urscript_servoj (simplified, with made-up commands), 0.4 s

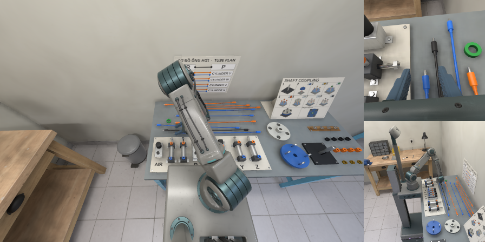R joints -36 52 -36 129 98 72 10, 427 185 50, 0 71 -71, 100 1 1, 46. Torso joints 607. Base. Head 0 54. Camera -4 150 759, 58 0 -81, 0 -100 0
servoj([-0.6279, 0.9145, -0.6221, 2.2567, 1.7048, 1.2489, 0.1701])
rq_move(148)
set_torso([0.607])
set_base([0.000, 0.000, 0.0000])
set_head([0.0001, 0.9492])

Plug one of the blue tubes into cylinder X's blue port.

servoj([-0.6143, 0.9383, -0.6117, 2.2488, 1.7167, 1.2521, 0.1505])
rq_move(204)
set_base([0.000, 0.000, 0.0006])
